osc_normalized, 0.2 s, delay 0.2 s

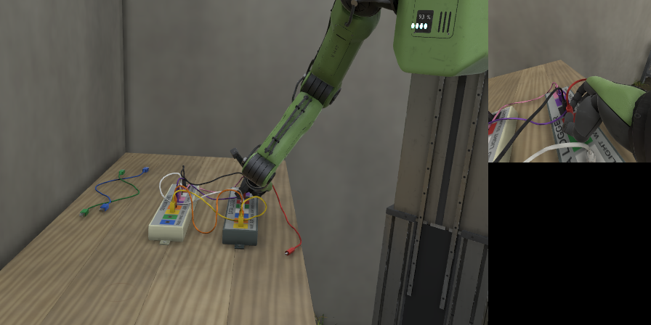R 24 -540 65, -1 -67 -74, -100 -4 5, 2, tips 18 34 106, 19 58 108, 7 46 62, -10 43 56. Base. Camera 1028 378 543, -71 -65 -27, -68 73 4

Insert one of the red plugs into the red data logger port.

[0.003, 0.001, -0.021, 0.004, -0.004, -0.014, 1.00, 0.000, 0.000, 0.000, 0.000, 0.000, 0.000, 0.000, 0.000, 0.000, 0.000, 0.000, 0.000, 0.000, 0.000, 0.000]
